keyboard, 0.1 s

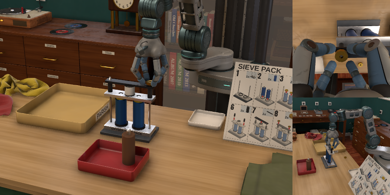R 21 545 1448, 0 100 0, -41 0 91, 40, tips 0 -30 157, 29 0 157, 0 29 157, -29 0 157. Base. Camera 777, 0 39 92, 100 -1 0

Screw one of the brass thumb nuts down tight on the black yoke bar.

> q12 z2
